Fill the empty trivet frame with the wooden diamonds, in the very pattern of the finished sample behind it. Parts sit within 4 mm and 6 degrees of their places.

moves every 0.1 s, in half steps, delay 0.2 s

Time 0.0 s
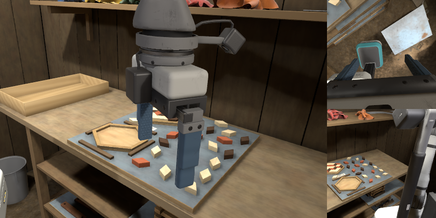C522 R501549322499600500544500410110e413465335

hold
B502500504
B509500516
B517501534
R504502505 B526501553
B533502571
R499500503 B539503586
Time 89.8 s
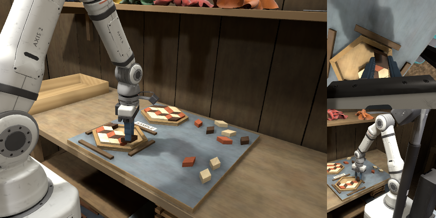C522 R474610447500600500487500401030e445474403

R498514501
R500510500
R499508498
R499504498499500498510
R499502498499500498507
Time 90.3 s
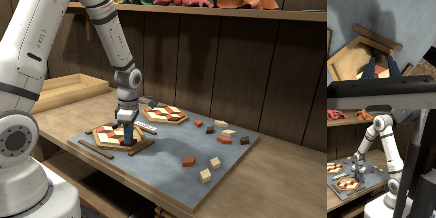C522 R473614448500600500487500401030e446476406

R500500500500500500500
hold
R500494500500500500508
R500484500
R505476497500498500500
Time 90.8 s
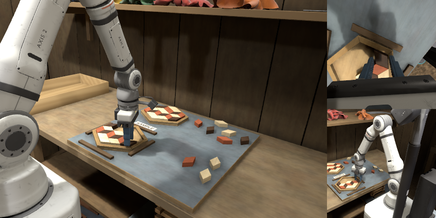C522 R473614447500600500487500401037e446476406

R517474494500494500500
R538480487500488500500
R560488481500482500500
R579494475500478500500
R590498471500474500500
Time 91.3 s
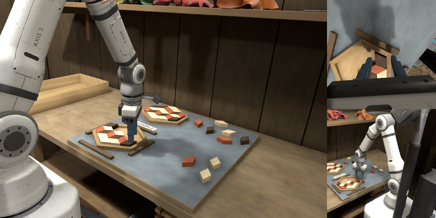C522 R477609446500600500491500400045e446475403

R598500468500470500500
R599500467499470498500
R599500467499470498500
R598498468499470498500
R599500467499470498500
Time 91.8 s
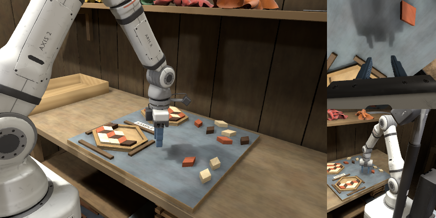C522 R502609438500600500517500401045e457477399

R600500469499470498500
R598500470500470500500
R598500468500470500500
R594502470499470498500
R586504471499472498500
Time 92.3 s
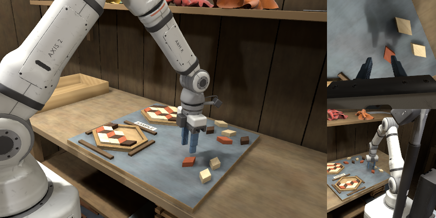C522 R527609430499600501542501409045e470483397

R571510478499478498500
R552518483499484498500
R531518490499490498500
hold
hold
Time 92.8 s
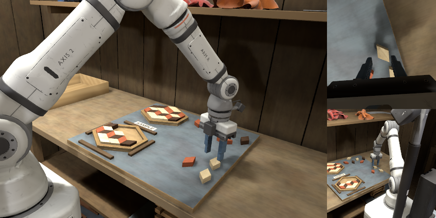C522 R545611424500600500560500420045e481491395

hold
R500500500
R502502499
R502512499
R501524502501500502496
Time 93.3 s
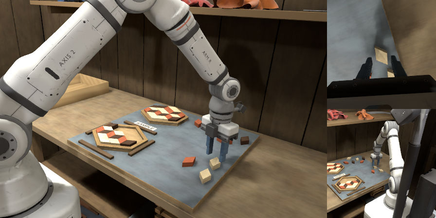C522 R546612424500600500560500420045e483492395

R501524502
R501516502
R500508500
hold
hold
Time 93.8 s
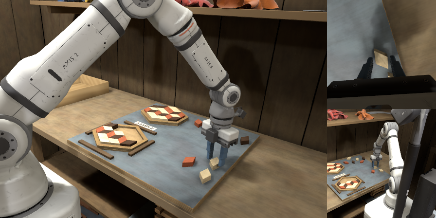C522 R547616424499600500560501420041e485494395

R499498498500500500460
hold
hold
hold
R500496500
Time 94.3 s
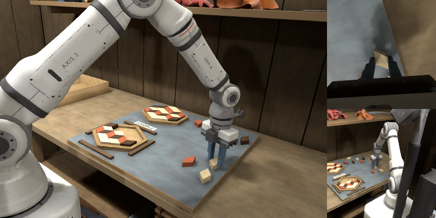C522 R546617424500600500560500420030e485494396

R500480500
R498464501
R488458508499492498500
R472462515500480500500
R447472529500470500500
R429482542500464500500
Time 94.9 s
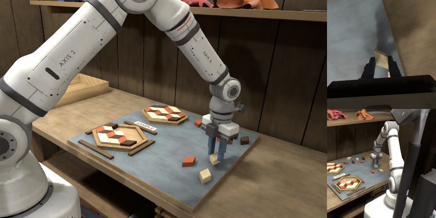C522 R546611425500600500562500421030e482491395

R411494550500462500500
R401498557500460500500
R396500557500460500500
R396498557501460502500
R396500557501460502500
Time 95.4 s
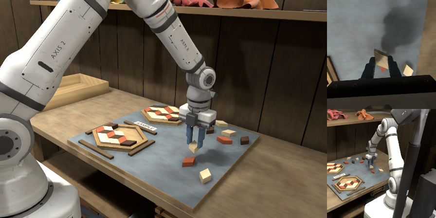C522 R527607435500600500583500444030e470484398

R397500559501458502500
R395500560500458500500
R397498559500460500500
R397498559501460502500
R396500557501460502500
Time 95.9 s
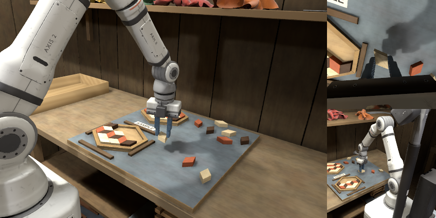C522 R501607450500600500597500477030e457480405

R396500557501460502500
R398500556500460500500
R405502553500460500500
R414504549501462502500
R435508537501466502500
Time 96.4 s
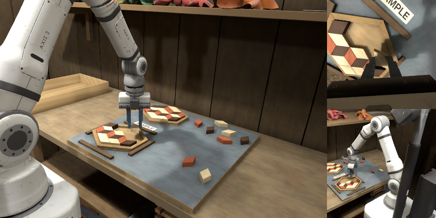C522 R475607465500600500599500513030e445478411

R456510525501474502500
R477508513500486500500
R494502505500494500500
R500500500
hold
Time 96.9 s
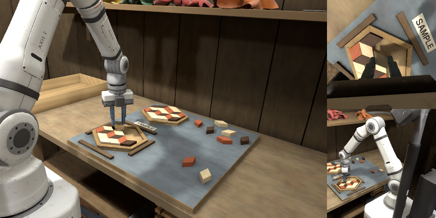C522 R460609473500600500593500538030e438480416

hold
R500504500
R500510500
R497514499
R492516497
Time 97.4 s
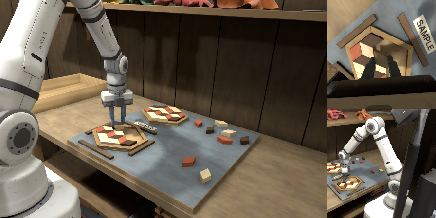C522 R460609473500600500592500539030e438480417

R494518496
R497518497500500500510
R500512500500500500507
hold
hold
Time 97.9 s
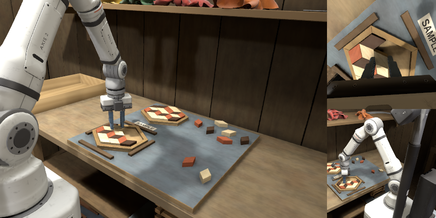C522 R459614473500600500592500538030e439482419

R499496498500500500508
R499488498
R502480499
R514476502500502500500
R531478505500506500500
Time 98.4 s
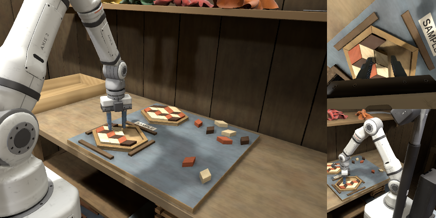C522 R459613473500600500592500538045e439481419

R556484507500510500500
R578490510500514500500
R598496512500518500500
R608498514500520500500
R612500514500520500500
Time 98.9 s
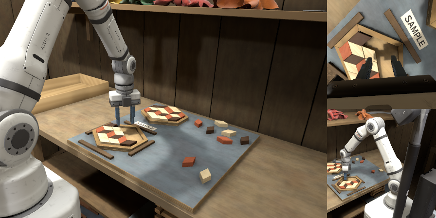C522 R469609474500600500595500533045e443481417

R612500514500520500500
R613500516501522497500
R615500515501522497500
R612500514499520498500
R612500514500520500500
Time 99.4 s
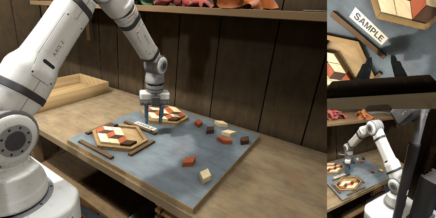C522 R497609478499600500599501515045e457489420

R612500514500520500500
R612498514502520499500
R612498514501520497500
R611500515501520497500
R603506514500520500500
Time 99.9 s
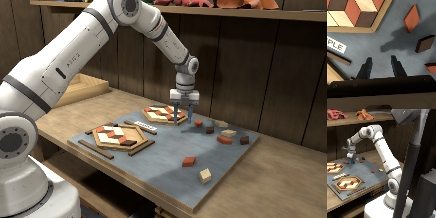C522 R526609482499600500600501497045e472502423

R592510512500518500500
R570516509500512500500
R547518507501508497500
R523514502
hold
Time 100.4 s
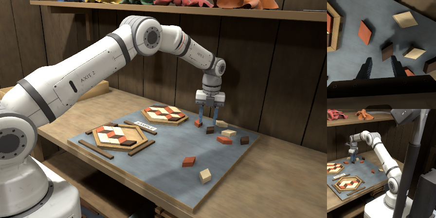C522 R549610485499600500598501482045e486521426

R500498500500500500500
hold
hold
R501514502
R499526503500500500496
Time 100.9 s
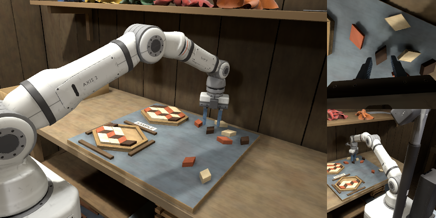C522 R554612485500600500598500479045e488524426

R499528503
R500516500
R500506500
hold
hold
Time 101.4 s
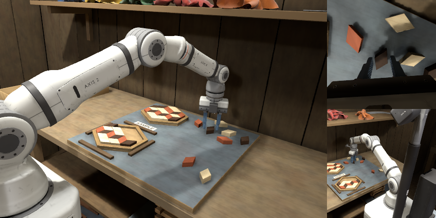C522 R554617486500600500598500479041e488527427

R500498500500500500460
R499498498
hold
hold
R500496500
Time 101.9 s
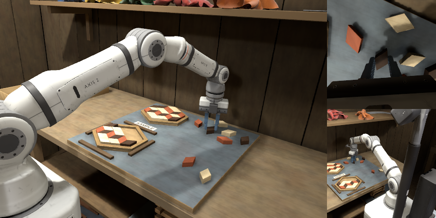C522 R554617486500600500598500479031e488527427

R500482500
R497464499
R487454500500502500500
R471458498500504500500
R446470497500508500500
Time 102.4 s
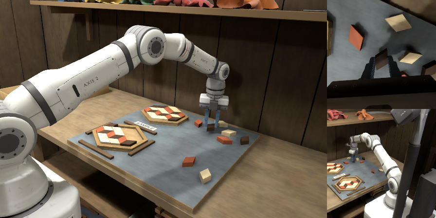C522 R553612486500600500598500479030e488525427

R423482496500512500500
R403490495500514500500
R392496495500514500500
R389500494501514502500
R389500494499514503500
